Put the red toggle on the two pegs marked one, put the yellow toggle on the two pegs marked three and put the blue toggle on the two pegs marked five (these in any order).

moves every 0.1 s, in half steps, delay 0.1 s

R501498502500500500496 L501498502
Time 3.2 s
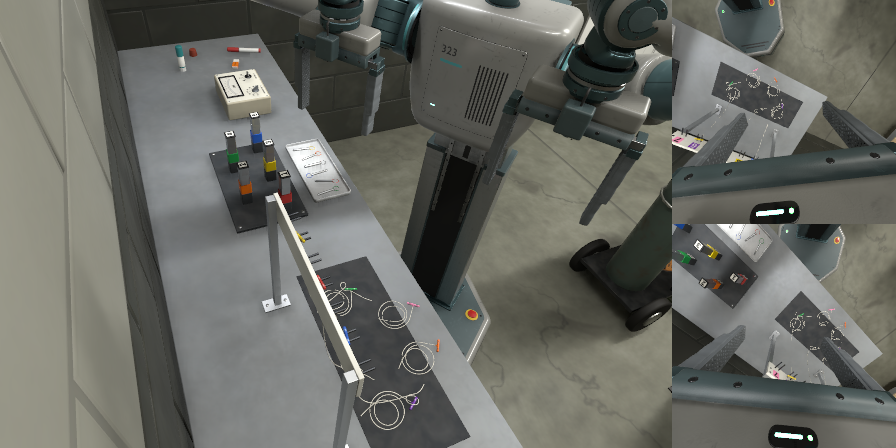C546 R503623434500600500584500446128e437571484 L574610371500600500584500446128e658556364

R500502494498502501500 L506498500
R503506482498504501488 L510498497
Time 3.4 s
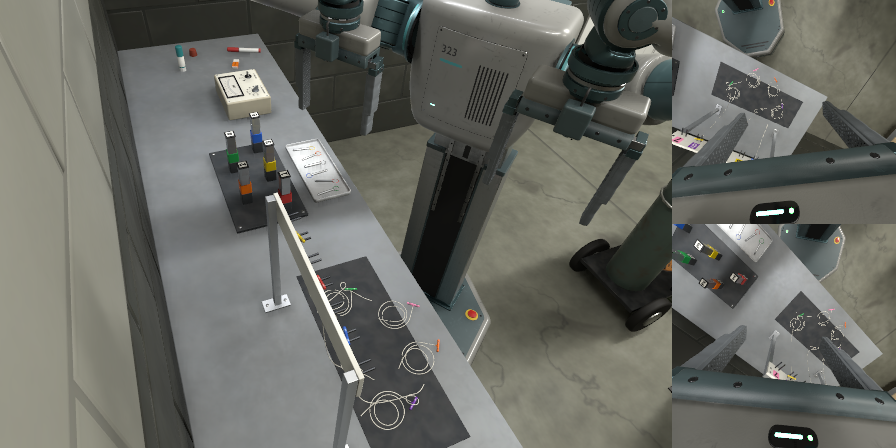C546 R503623434500600500584500446124e437571484 L574610371500600500584500446128e658556364

R504514458495510504500 L521498490
R506522430495516507485 L534498482
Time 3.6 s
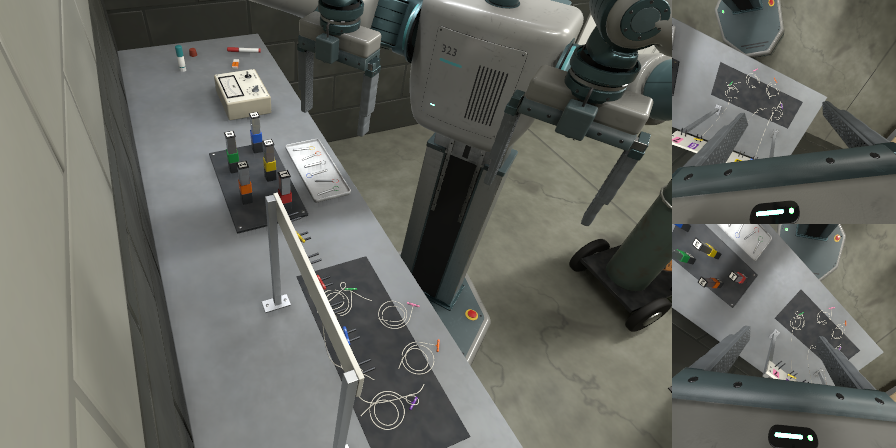C546 R503623432500600500584500445112e437571484 L575610371500600500584500446128e658557364

R508530404492522509500 L546500474
R510536387491528511483e538502418 L552500469
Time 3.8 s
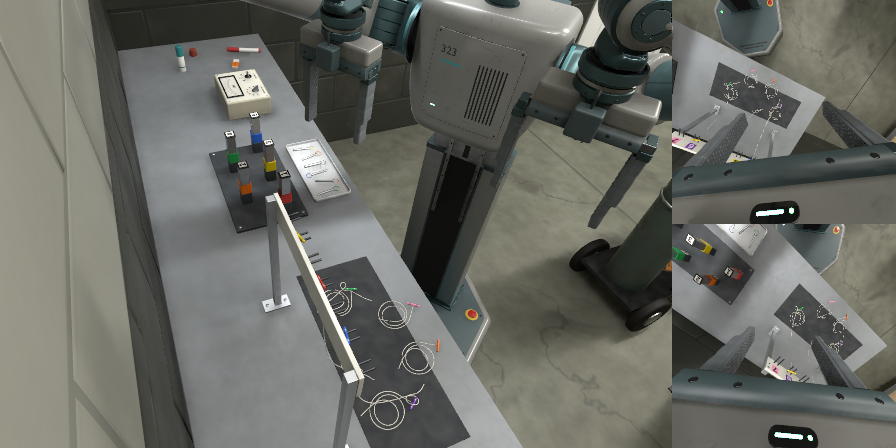C546 R503625426498600498581501441097e438572480 L577610369500600500584500446128e660558364

R509538380488532513500e544500416 L557500468
R506540380487536516484e549498415 L558498467
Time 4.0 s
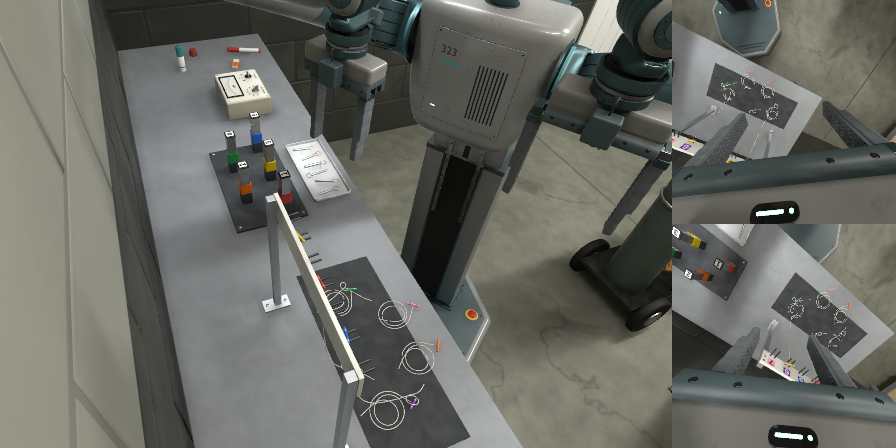C546 R504627419496600497578501437080e441572474 L580610367500600500584500446128e664560364

R505540381486538517500e553502414 L558498467
R506540383484540516488e556506414 L557498468
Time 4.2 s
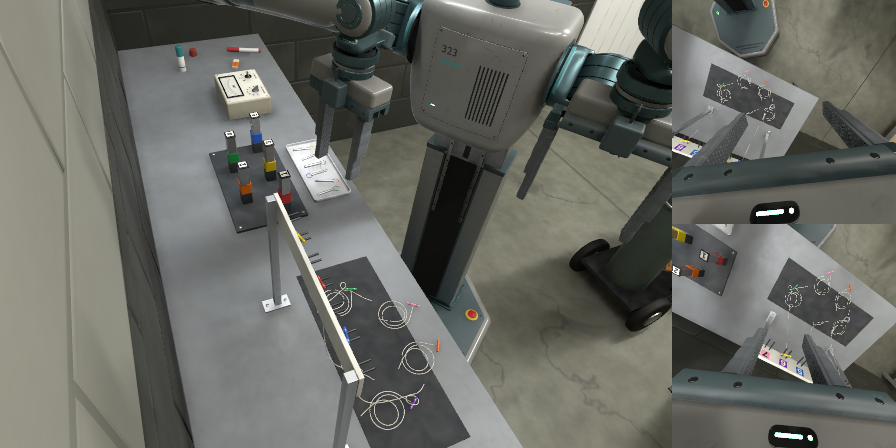C546 R504631407490599495569503428064e445571467 L586610363500600500584501446128e668562365

R503540382484538516500e558508417 L557498468
R503540385484538516494e560512419 L555498469
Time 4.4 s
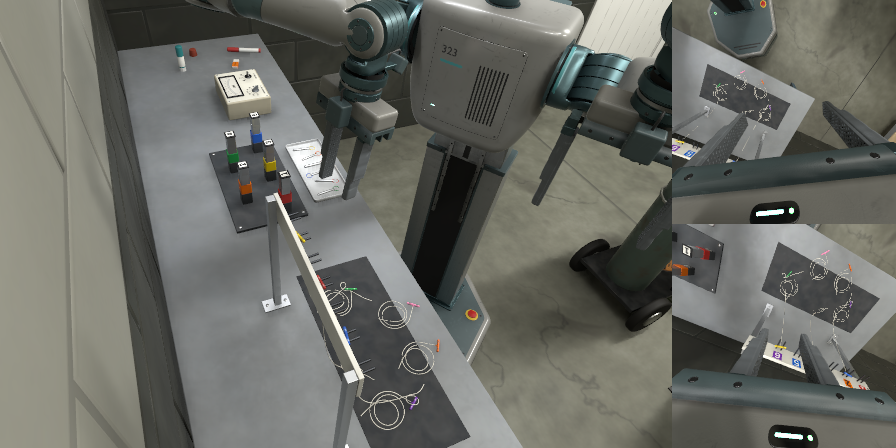C546 R505635398485599492561503421052e449572460 L590610361499600500584501446128e672564365

R500540388486534514500e562514422 L549498472
R499540393488530513500 L539498478
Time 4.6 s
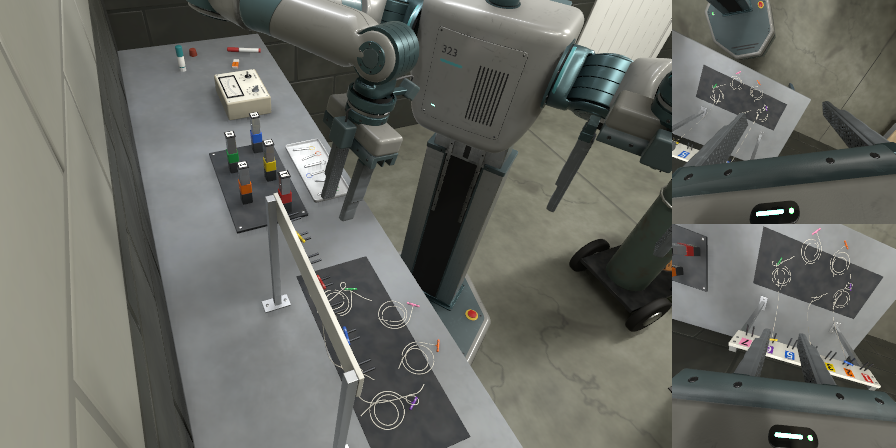C546 R505637391482598491554503416046e454572453 L594610358499600501584501446128e675566366

R496538399489524509500 L525498487
R495538407491520508500
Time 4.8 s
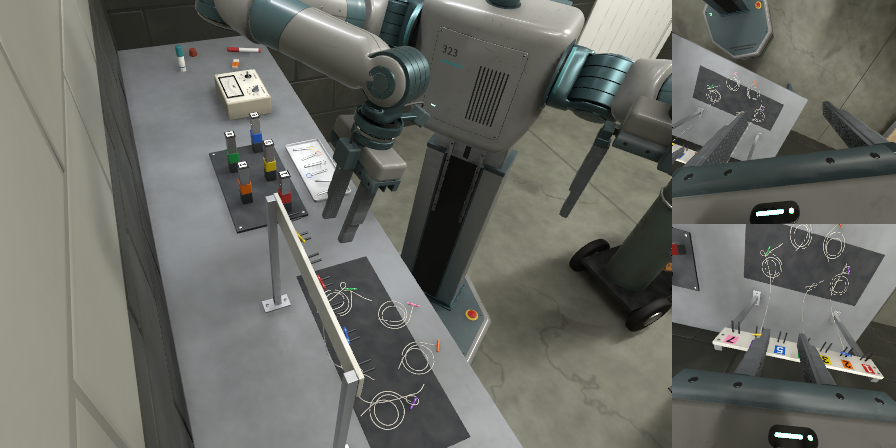C546 R505642380476597490545502411046e459573447 L598610356499600500584501446128e678568367

R494532424 L506496500
R493524445
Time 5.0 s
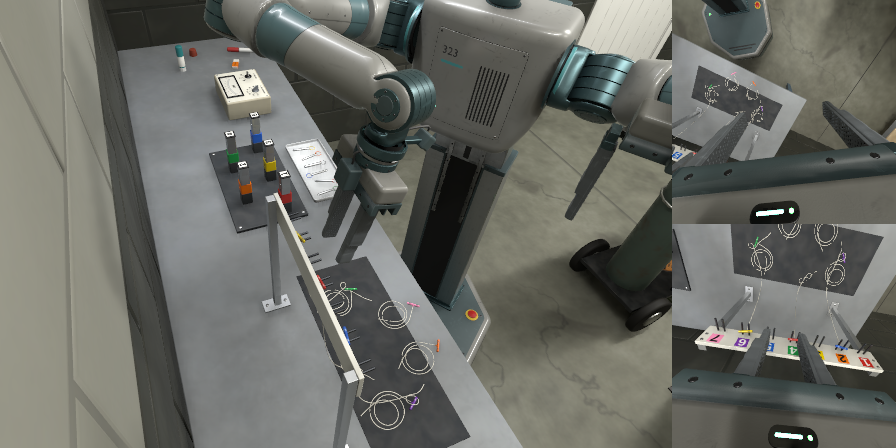C546 R505644374474596490541501409046e463575442 L599610355500600500584501446128e679568367

R494512468
hold
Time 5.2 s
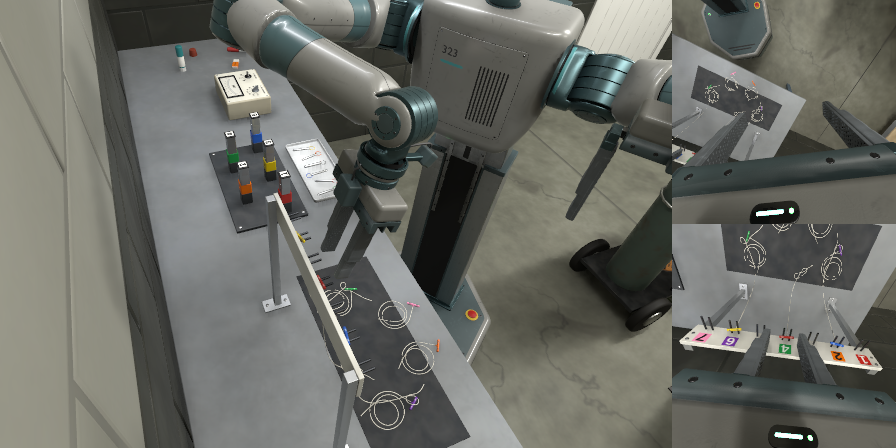C546 R504647367473596490538501408046e466577439 L599610355500600500584500446128e679568367

hold
L498498504
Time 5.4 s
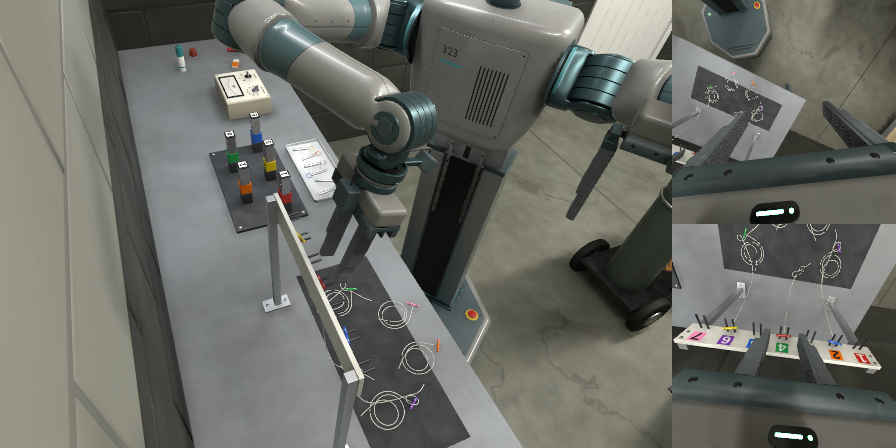C546 R504647366473596489538501408046e467578438 L600610355500600500584500446128e680568367

hold
hold
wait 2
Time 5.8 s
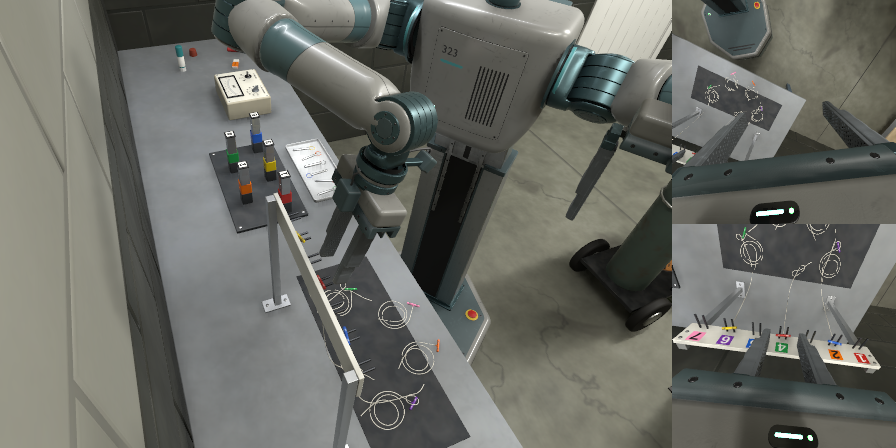C546 R504647366473596489539500408046e467578438 L599610355500600500584500446128e679568367

R500498506 L498496507
R499496508 L499496508
hold
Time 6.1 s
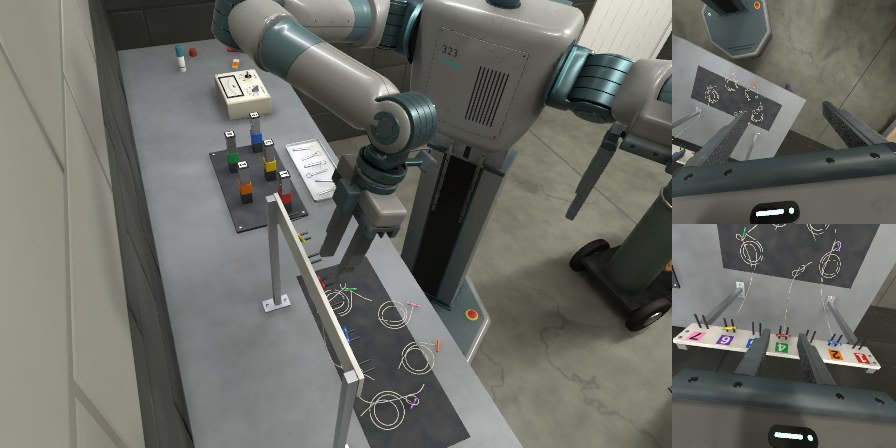C546 R504647366473596489539500408046e467578438 L599610355500600500584500446128e679568367

hold
hold
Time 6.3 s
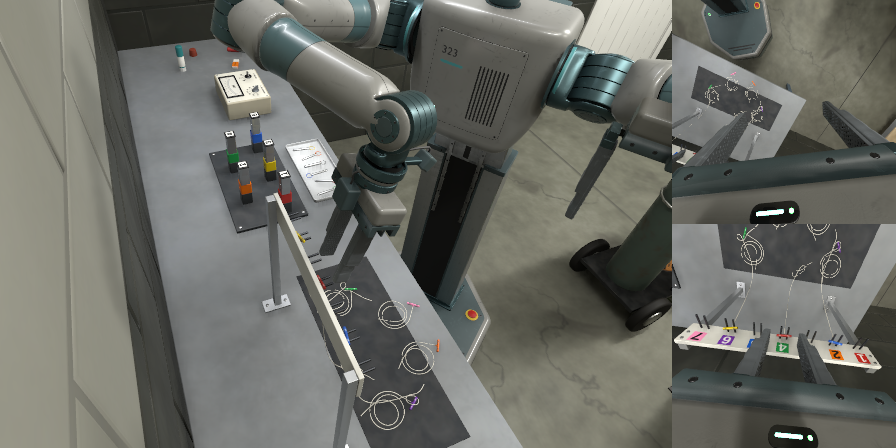C546 R504647367473596489539500408046e466578439 L599610355500600500584500446128e679568367

hold
R494510500
R490522498
R483538496
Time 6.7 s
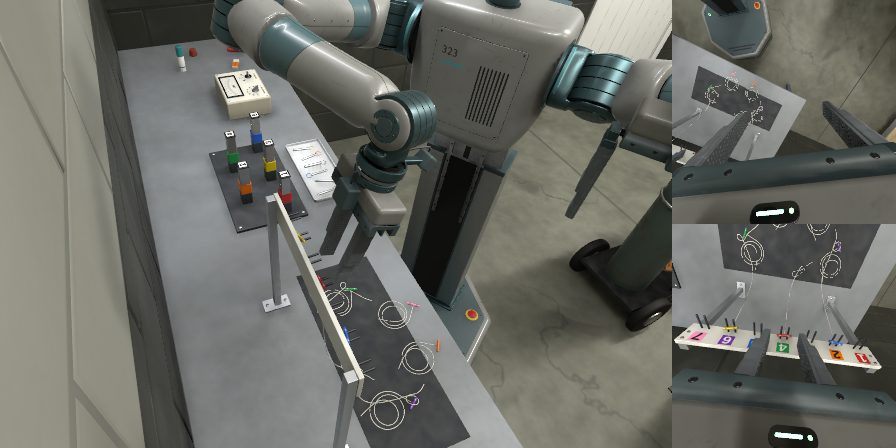C546 R504647366473596489539500408046e466578439 L599610355500600500584500446128e679568367

R479544494
R479540494
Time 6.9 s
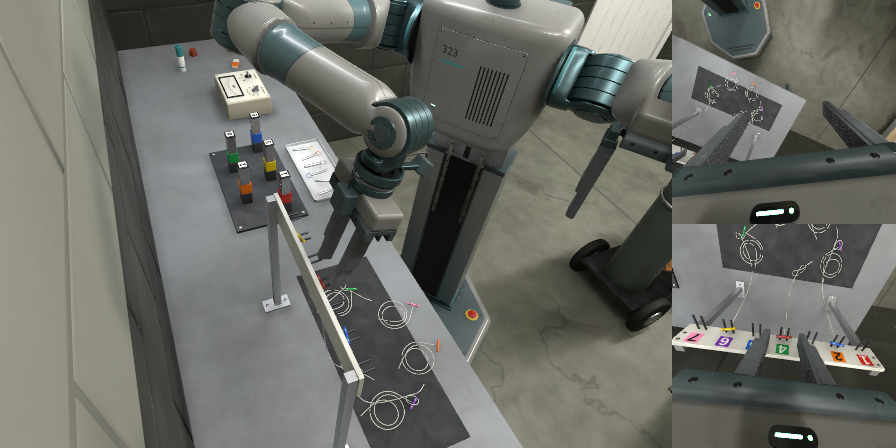C546 R503649366473596489539500408046e466580438 L599610355500600500584500446128e679568367

R483532496498500501500
hold
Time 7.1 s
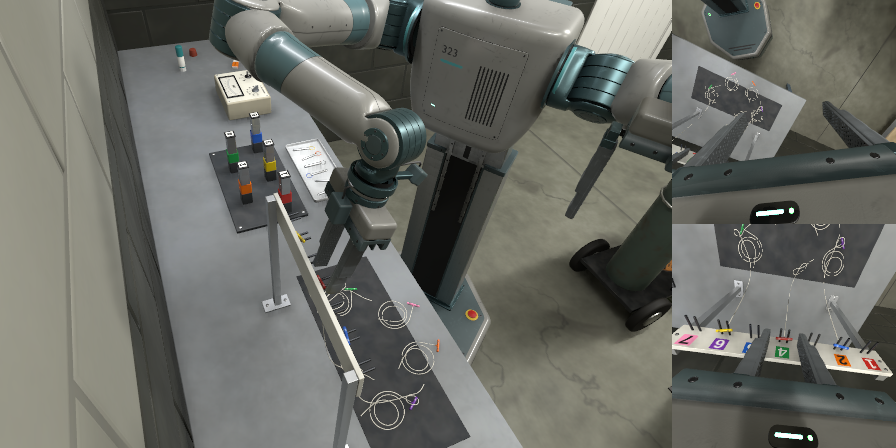C546 R501654365473596489539500408046e465582438 L599610355500600500584500446128e679568367

R496508501
hold
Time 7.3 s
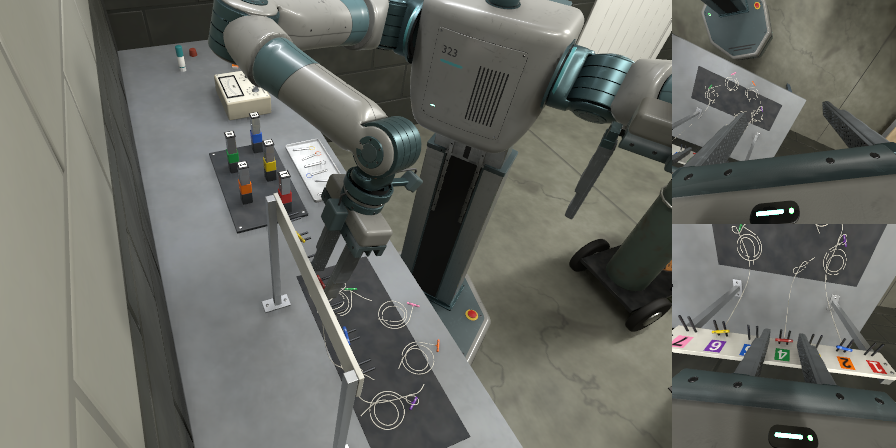C546 R500656365473596489539500408046e465583438 L599610355500600500584500446128e679568367

R500500503500500500492
hold
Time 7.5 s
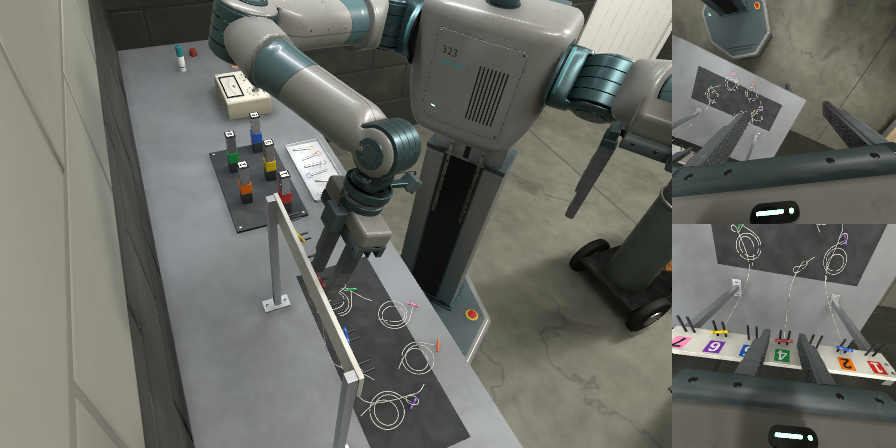C546 R500656365472595489539500408046e465583438 L599610355500600500584500446128e679568367

R498498504500500500485
R498498504
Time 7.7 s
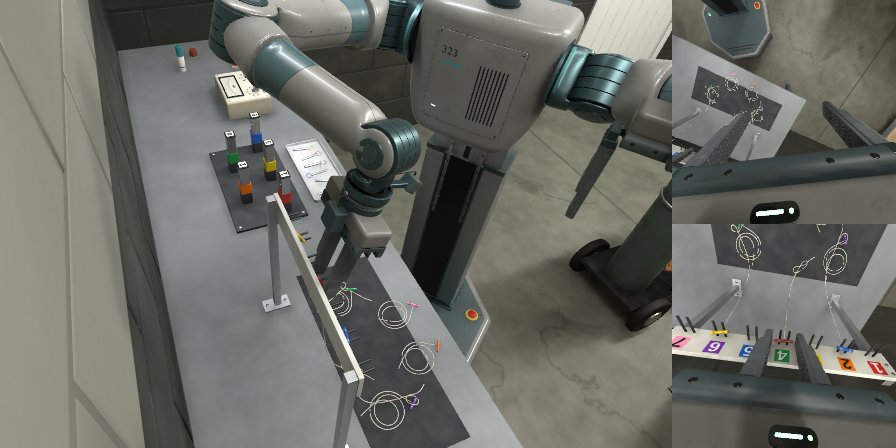C546 R500656365472595489539500408038e465584438 L599610355500600500584500446128e679568367

hold
hold
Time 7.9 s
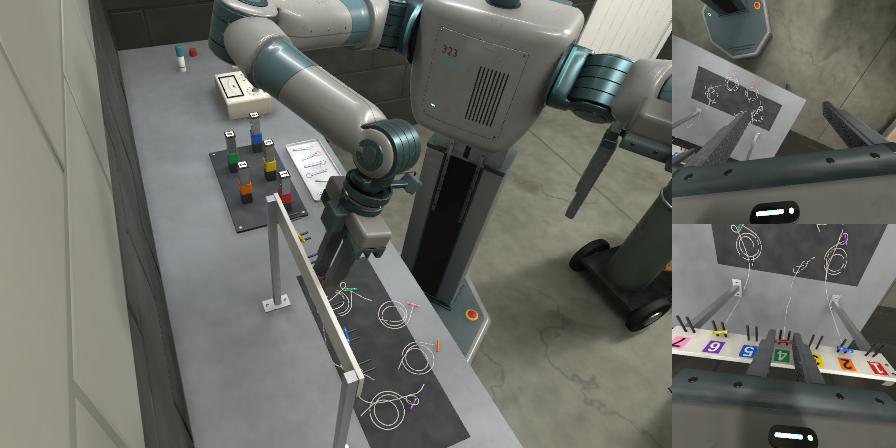C546 R500656365472595489539500408029e465584438 L599610355500600500584500446128e679568367

hold
R504494505
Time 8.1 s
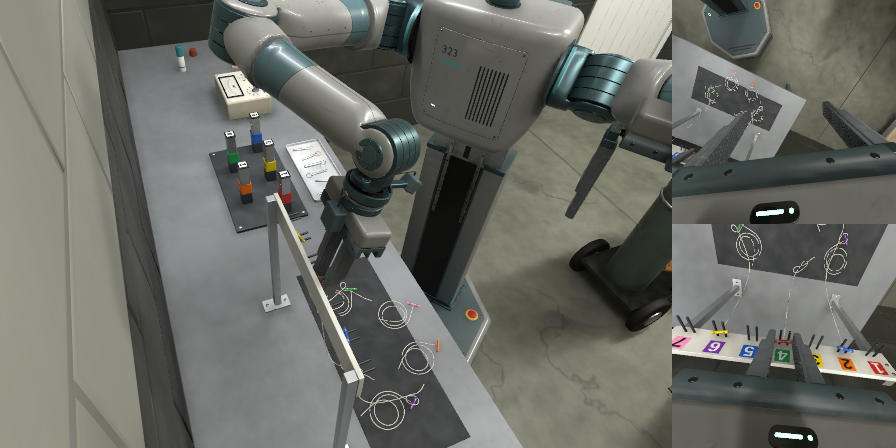C546 R500656365472595489539500408029e465584438 L599610355500600500584500446128e679568367

R511490507
R524488513
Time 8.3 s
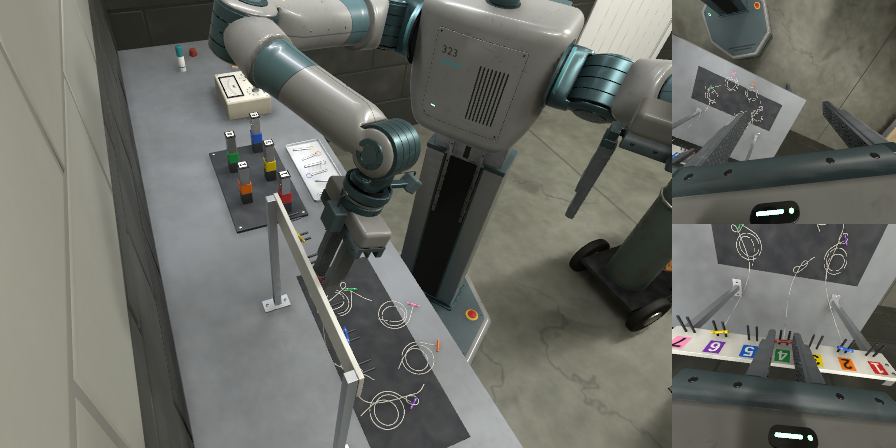C546 R500656365472595489539500408029e465583438 L599610355500600500584500446128e679568367

R538490520
R544492521
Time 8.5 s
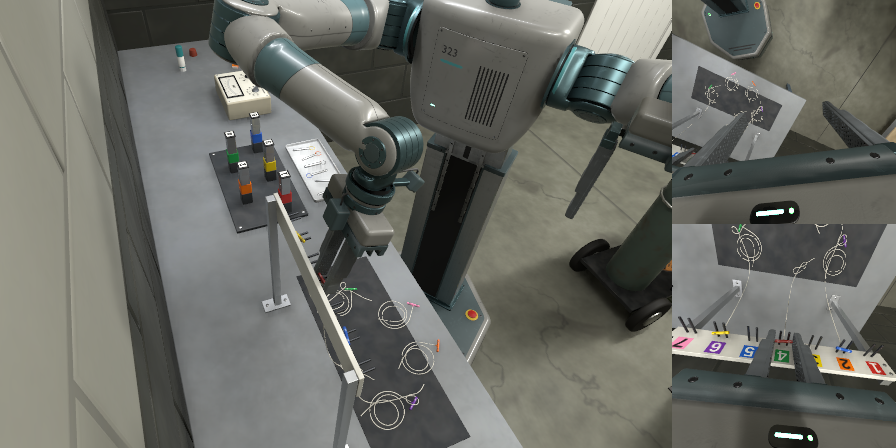C546 R501655365472595489539500408029e465583438 L599610355500600500584500446128e679568367

R540496519
R526498515
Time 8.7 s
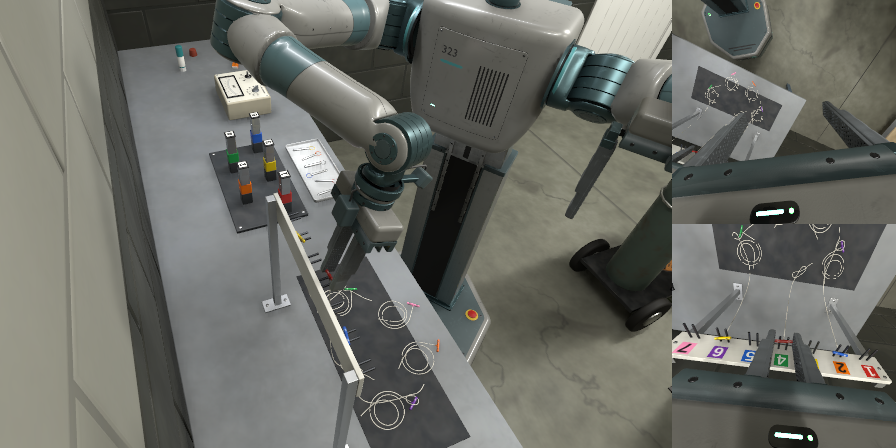C546 R504655366472595488539500408029e466582437 L599610355500600500584500446128e679568367

hold
hold
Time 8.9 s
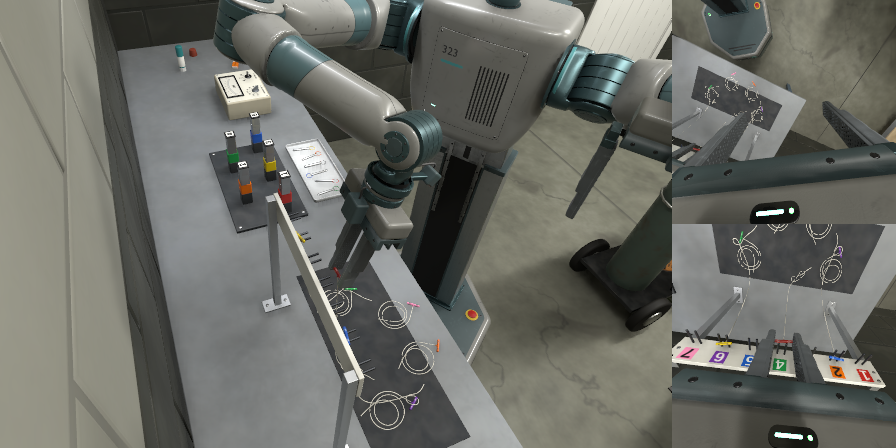C546 R508655368472595488539500408029e467582436 L600610355500600500584500446128e679568367

R501498504
hold
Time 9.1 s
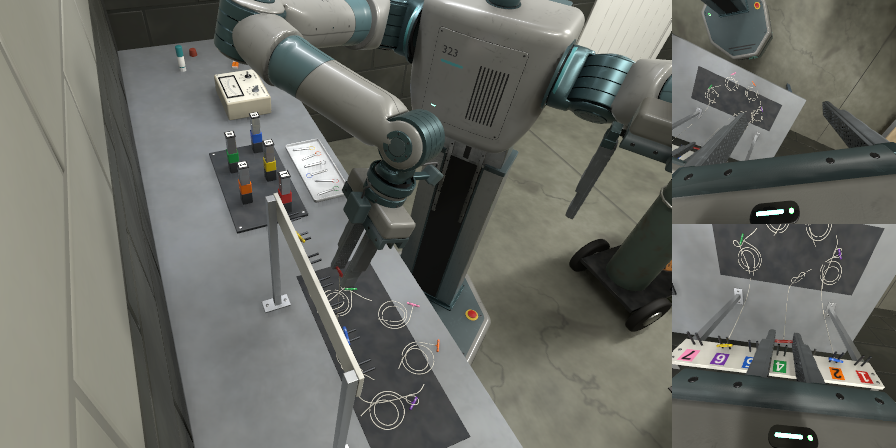C546 R508655368472595489539500408029e467582436 L599610355500600500584500446128e679568367

hold
hold
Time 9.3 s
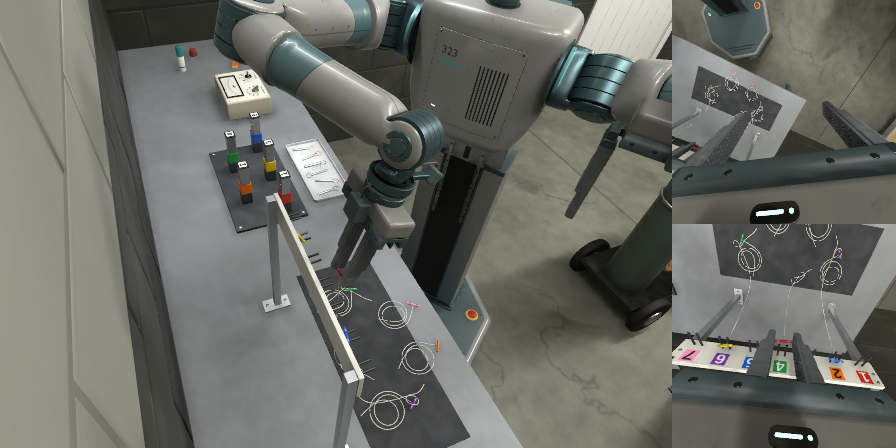C546 R508655368472595489539500408029e467582436 L599610355500600500584500446128e679568367

hold
L498496504
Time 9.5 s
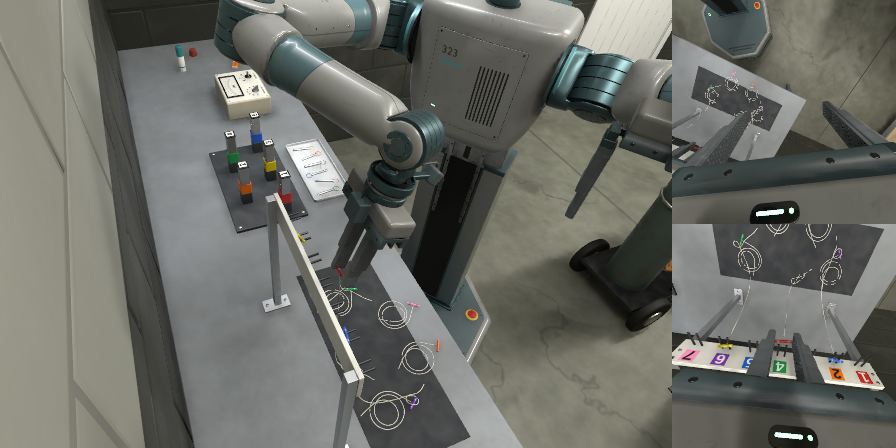C546 R508655368472595489539500408029e467582436 L599610355500600500584500446128e679568367

hold
hold
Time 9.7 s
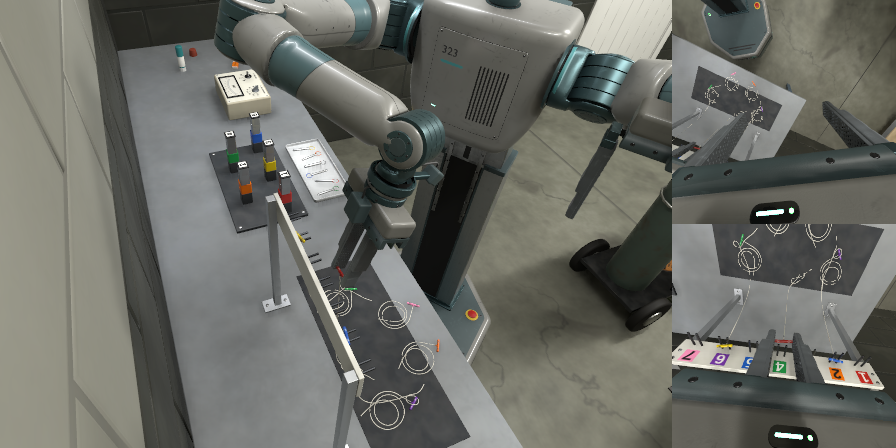C546 R508655368472595489539500408029e467582436 L599610355500600500584500446128e679568367

hold
hold
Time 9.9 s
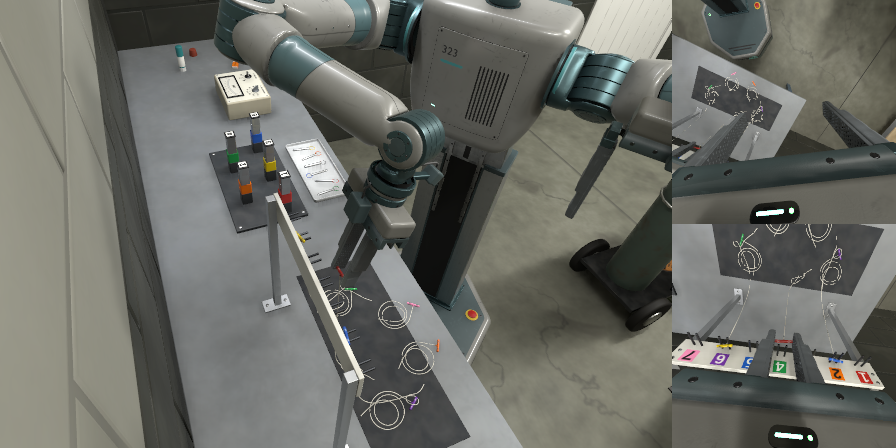C546 R508655368472595489539500408029e467582436 L599610355500600500584500446128e679568367

R508498491500502500500
R518498475
R533498446500506500500
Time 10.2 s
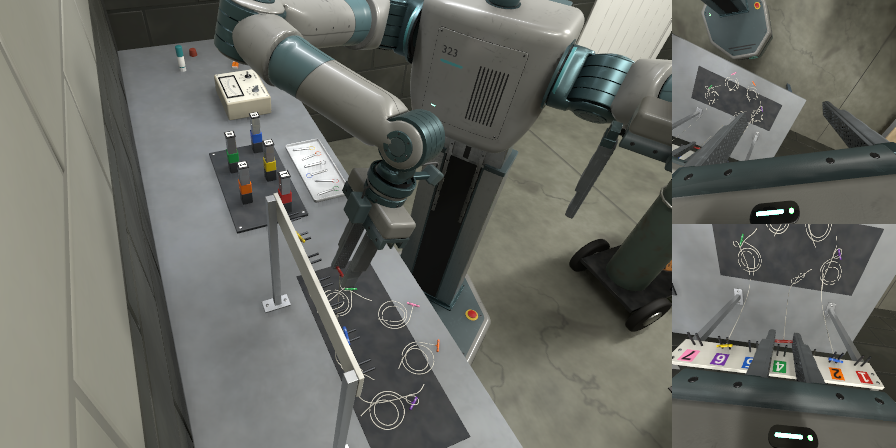C546 R508655368472595489539500408029e468582436 L599610355500600500584500446128e679568367

R546498417499508498500
R552498391497510500500
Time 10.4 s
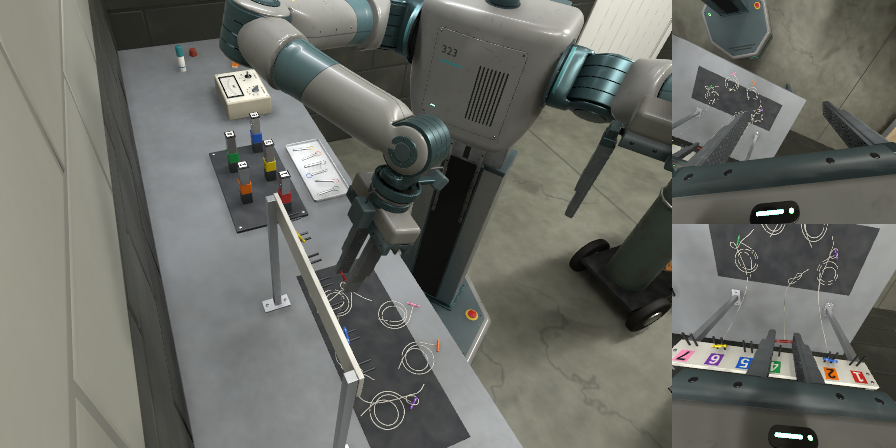C546 R510655364472596490537501407029e471582433 L599609356500600500584500446128e679568367

R556498377497510500500
R555498373496510501500
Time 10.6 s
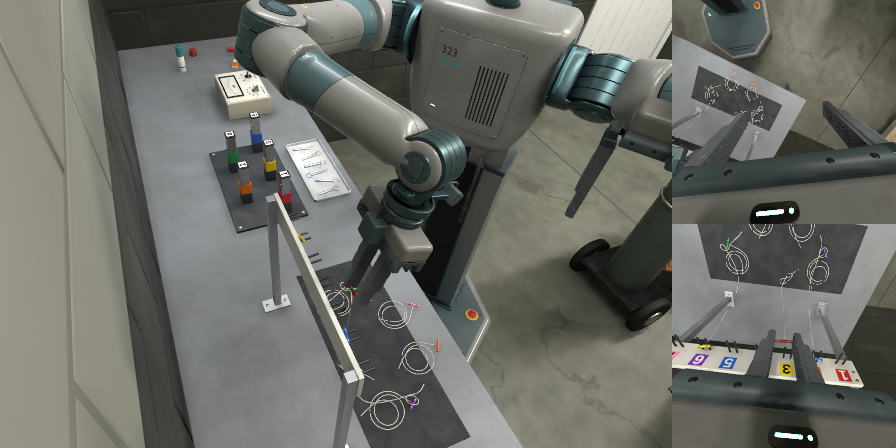C546 R514655356473596491535501406029e479584428 L599609355500600500584500446128e679568367

R552500381496510501500
R538498403496508501500
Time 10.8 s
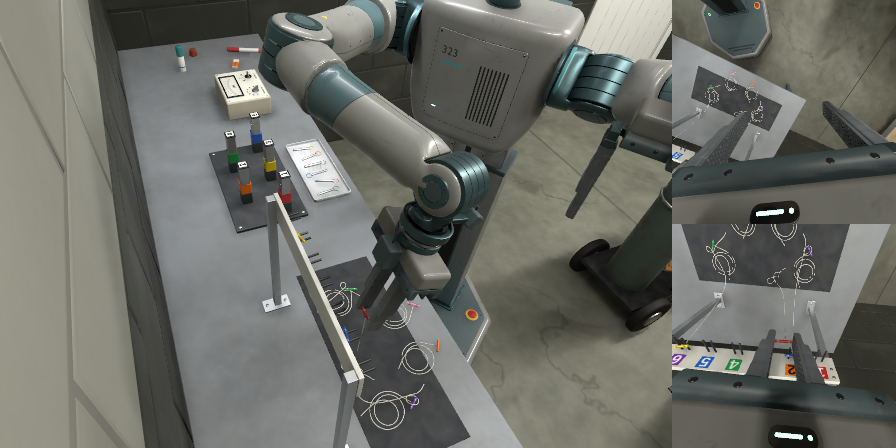C546 R519655346472596492532501405029e489586422 L599610355500600500584500446128e679568367

R523498431
R504498458
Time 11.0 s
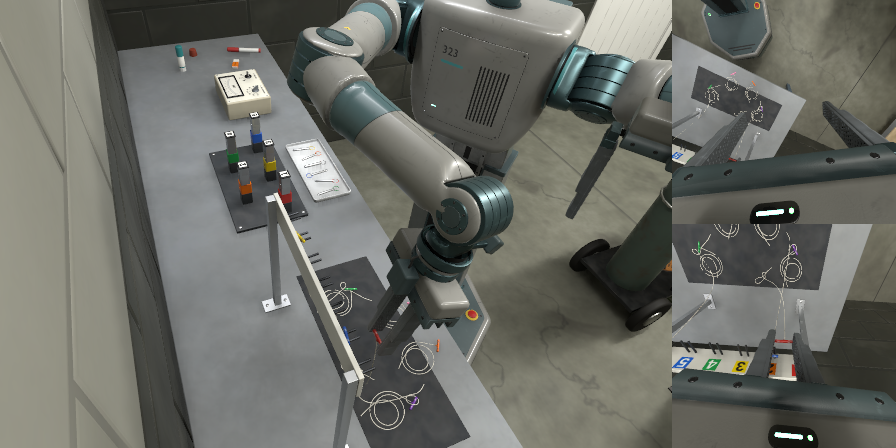C546 R523655337472596493529501404029e500588417 L599610355500600500584500446128e679568367

R488498476
R474498485
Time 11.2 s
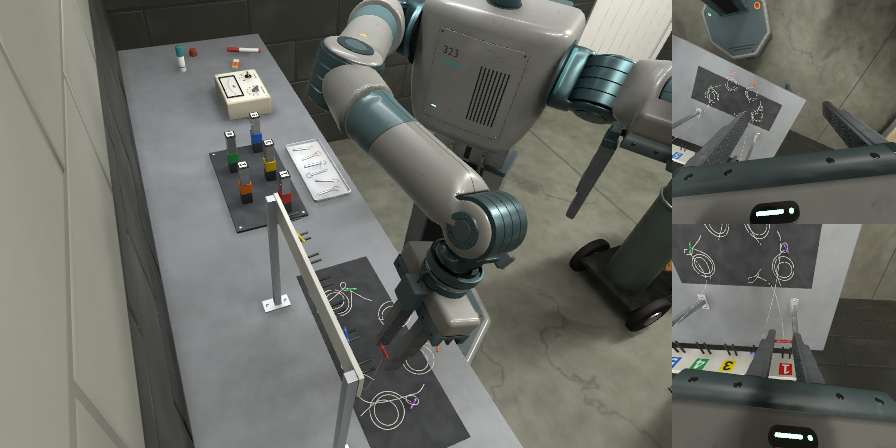C546 R524655332472596492528500404029e506590415 L600610355500600500584500446128e679568367

R467498489
R464500488
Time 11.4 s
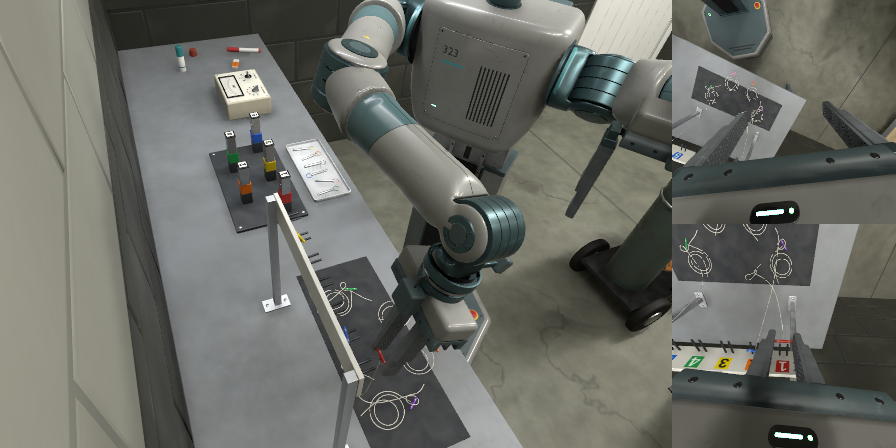C546 R523655331472596492528500404029e507590415 L599609355500600500584500446128e679568367

R465502490
R474504493
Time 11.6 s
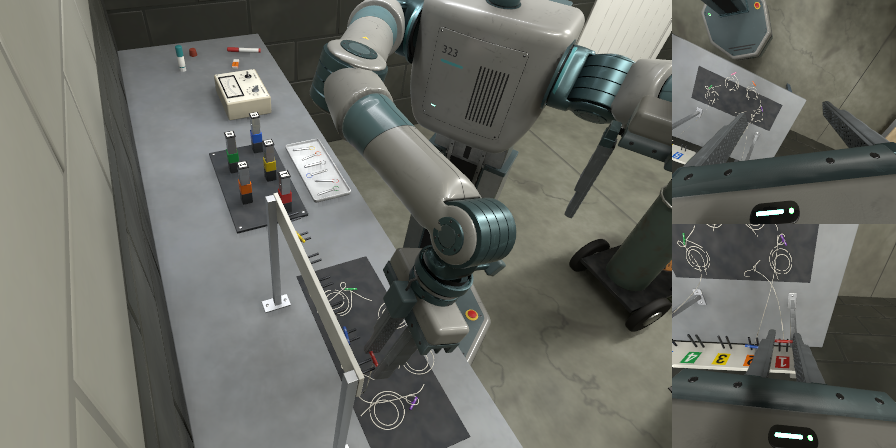C546 R520655329472596491528500404029e507591415 L599609355500600500584500446128e679568367

R482504500
R488504502
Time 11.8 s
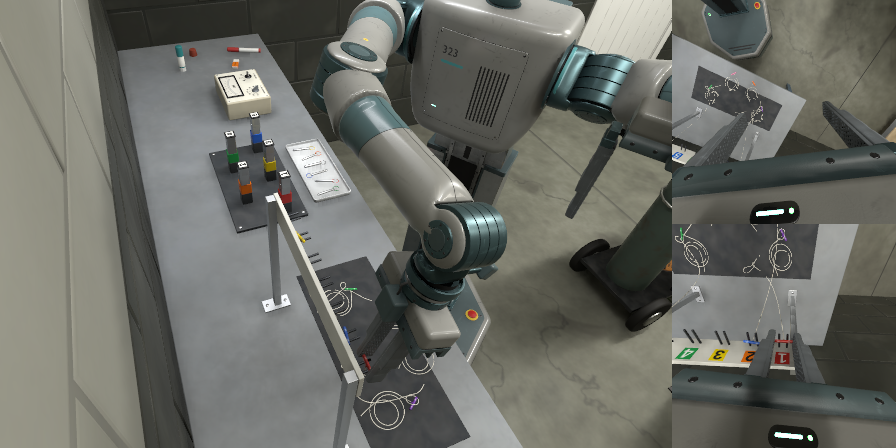C546 R517656328472596491528500404029e507592415 L599610355500600500584500446128e679568367

R495502504500502500517
R498500504
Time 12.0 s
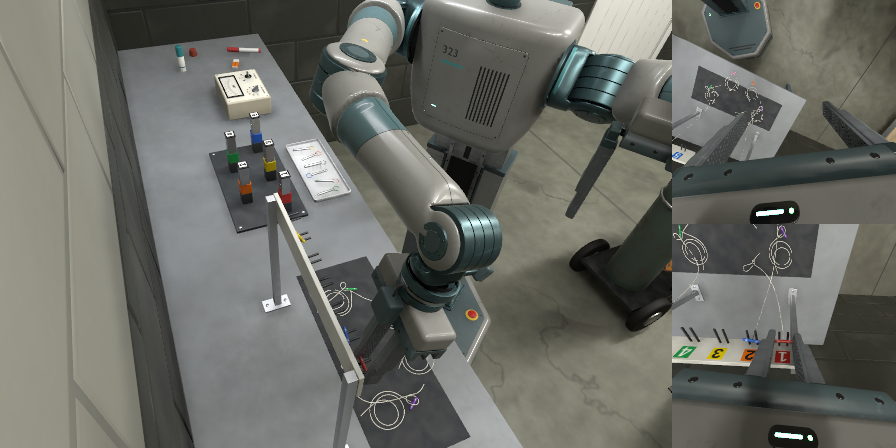C546 R516656328472596491528500404029e506592415 L599610355500600500584500446128e679568367

hold
hold
